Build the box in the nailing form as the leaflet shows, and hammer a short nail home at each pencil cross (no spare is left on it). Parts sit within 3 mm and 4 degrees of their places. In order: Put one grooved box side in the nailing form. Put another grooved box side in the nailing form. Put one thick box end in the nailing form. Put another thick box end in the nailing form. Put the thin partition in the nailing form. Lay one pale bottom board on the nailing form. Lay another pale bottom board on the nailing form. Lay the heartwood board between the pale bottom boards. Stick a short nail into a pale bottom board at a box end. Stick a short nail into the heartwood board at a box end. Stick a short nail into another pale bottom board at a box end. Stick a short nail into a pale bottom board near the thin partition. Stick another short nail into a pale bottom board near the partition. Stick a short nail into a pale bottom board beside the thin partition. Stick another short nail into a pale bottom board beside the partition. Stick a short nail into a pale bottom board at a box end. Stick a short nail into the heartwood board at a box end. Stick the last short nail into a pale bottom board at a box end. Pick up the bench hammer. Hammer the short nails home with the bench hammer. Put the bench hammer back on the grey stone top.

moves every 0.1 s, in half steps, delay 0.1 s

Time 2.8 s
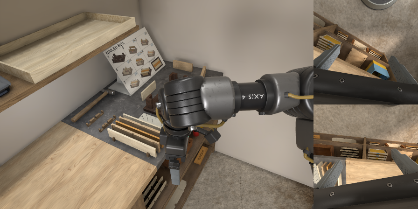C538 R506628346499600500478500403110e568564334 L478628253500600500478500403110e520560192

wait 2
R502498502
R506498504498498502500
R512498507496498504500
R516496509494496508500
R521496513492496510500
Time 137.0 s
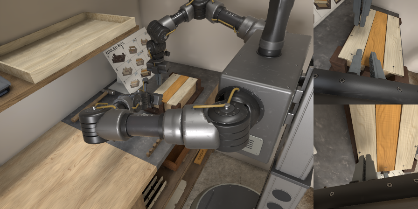C538 R493664507500600500591500458003e548572526 L492670489537548579590500457018e447612378

R569500603e576492551 L553500610
R567498601e576494547 L553502610
R566500597 L553500612
R560504593 L553500614
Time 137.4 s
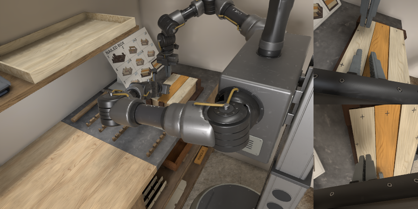C538 R506664527500600499591500458003e563571536 L502670510537548579590500457018e457615399

R554510582 L553502610
R534514553 L544502596
R515516521 L535500577
R502512500 L524498555
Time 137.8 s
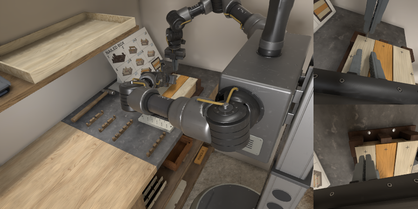C538 R516665541500600499591500458003e573572543 L511671529537548579590500457018e472617417

R498504496 L516500537
L509500524
L509500518
hold
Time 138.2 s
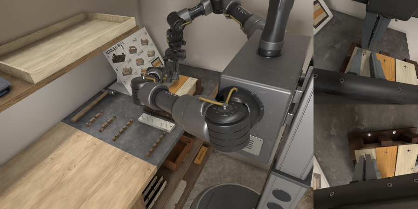C538 R517667542500600500591500458003e573574543 L516671540537548579590500457018e481618425

L502500504
hold
hold
hold
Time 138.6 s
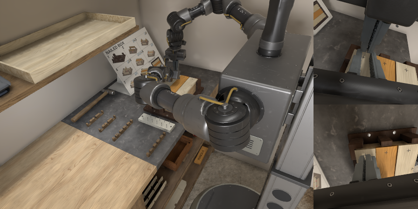C538 R517667542500600500591500458003e573573543 L516671541537548579591500458018e482618426

L500500500498498500482
R500500500 L498500502
hold
hold
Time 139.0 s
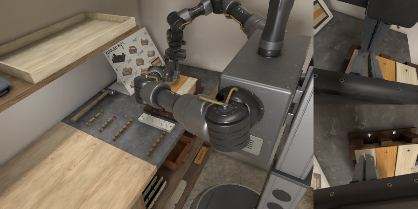C538 R517667542500600500591500458003e573573543 L516671542536549579591500458004e482618426

hold
hold
hold
R500500500500500500511
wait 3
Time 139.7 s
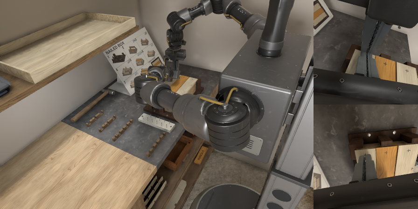C538 R517667543500600500591500458011e573573543 L516671542536549579591500458001e483618426

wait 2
R500496498
R500490500
R504488498502500500500 L500502498
R510492492 L498504498500500498500
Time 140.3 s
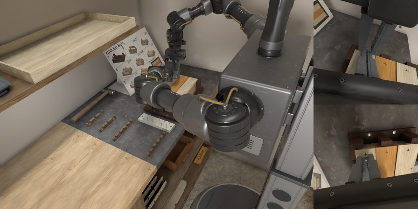C538 R517667542500600500591500458014e573573543 L516671542536549579591500458001e482618426

R514498489 L496506498
R510504494
R504510498 L500502500
R502516500 L500502500
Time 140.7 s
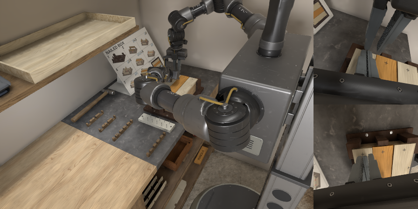C538 R518666541500600501591500458014e575572543 L516672541537549579591499458001e482618426

R502522500 L500504500
R504528502 L500504502
R504538504
R506548506 L498504506500500500500
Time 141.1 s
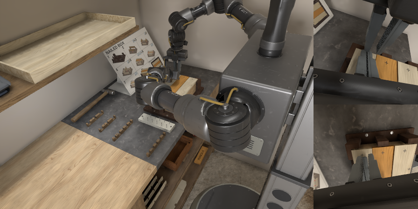C538 R519667541499600501591501458014e575574544 L516672541536548580591500459001e483619426

R508554506
hold
hold
hold
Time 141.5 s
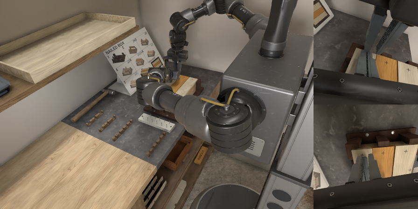C538 R519668541497600501591503458014e576575544 L516672541536548580591500459001e484619427

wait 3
R506548506
R506538506 L498502504
R504526504 L500502502
R502512504
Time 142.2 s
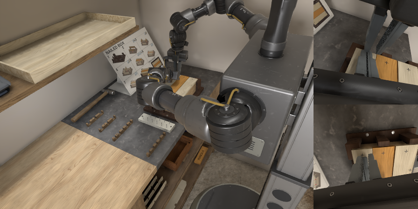C538 R519668541497600501591503458014e576575544 L516672541536548580591500459001e483619427

R500502502
R500494502 L500502500
R498486500
hold
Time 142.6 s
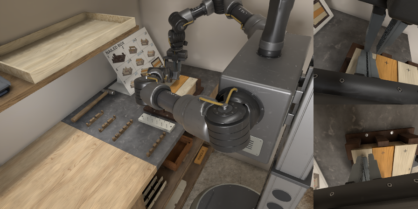C538 R518667541500600500591501458014e575574544 L516672541536548580591500459001e482619426

hold
hold
hold
R500500500 L500504500500500500517
R500498500
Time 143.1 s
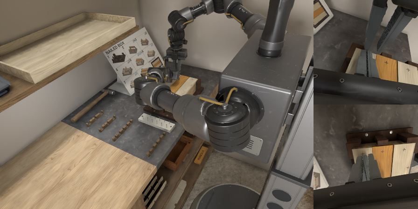C538 R518665541500600500591500458014e575573543 L516672541537548580591500459001e482619426

R500496500
R500496500
L500498500
R500496500 L498496498
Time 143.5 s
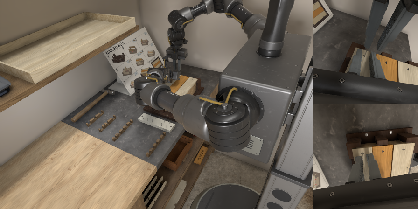C538 R518665541500600500591500458014e575573543 L516672541537548580591500458018e482619426

L493492484
R500496498 L485490467
R495492488 L475492435
R489486474 L468494409
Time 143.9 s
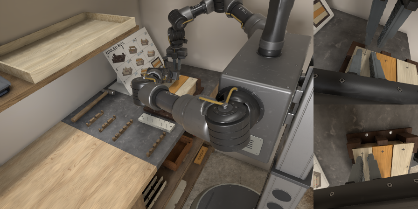C538 R518664541500600500591500458014e575572543 L515671539536548580591500459018e479618424

R474488445 L465496391e412488414
R460494418 L465496385e416484406
R454500402 L467498385
R454500400502500500500 L467498385
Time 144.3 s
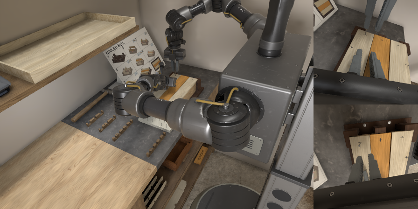C538 R514662532500600500591500458014e570571541 L509670520536548580591500459018e463616408

R453500398 L467498387
R453500398502500500500e428494451 L467498387
R451500398e428496447 L467500385
R452500400e429496443 L467500387
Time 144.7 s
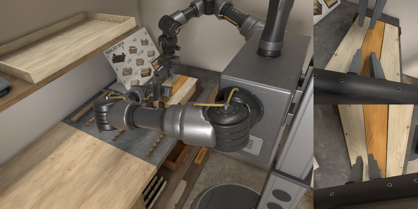C538 R505662513500600502591501458014e557571533 L502670498536548580591500459018e451615389

R454500400500500500500 L467500387
R454502402 L467498389
R454500400502500500500 L467500387e479486389
R454500400 L467500387
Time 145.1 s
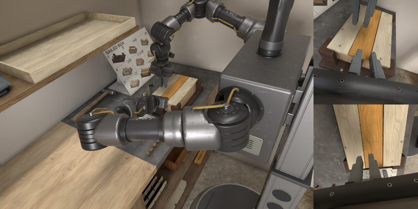C538 R496663493501600502591500458014e544571521 L496669476536548580591500459018e445613367

R453500398 L467500385
R456506404 L467498389
R463530422500500500500 L474500409
R474558445e458540446 L481500433
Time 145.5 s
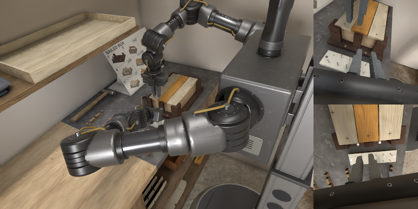C538 R487663474501600503591501458014e532572507 L489669454536548580591500459018e443611345

R487582475 L491500466
R496590492500500500500 L495500488
R500586502
R500572502
